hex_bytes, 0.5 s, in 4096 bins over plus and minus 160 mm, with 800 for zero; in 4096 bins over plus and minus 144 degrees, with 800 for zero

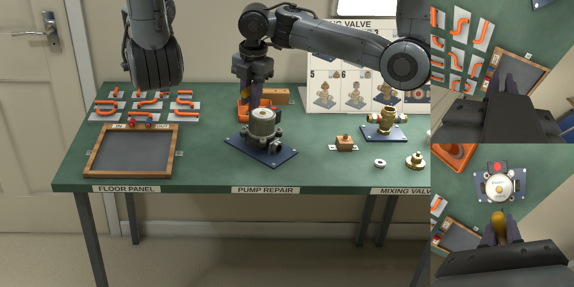R 92 525 962, 0 100 1, 78 0 -63, 21. L -142 534 1068, 0 100 0, 20 0 -98, 16. Base. Camera 701, 0 56 83, 100 0 0

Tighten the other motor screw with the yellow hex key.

86E6AC80B8067FF4E2D76800800800800800800D36800800800
